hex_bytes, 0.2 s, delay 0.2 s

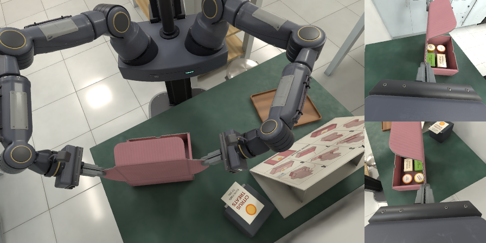R -305 693 215, 66 75 5, 8 0 -100, 2. L 13 695 241, -79 62 -7, -9 0 100, 2. Base. Camera 886, -7 87 48, 100 8 0

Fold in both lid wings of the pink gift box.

81178B80B68881199AFFE80787B8029C280069AFF1800800800
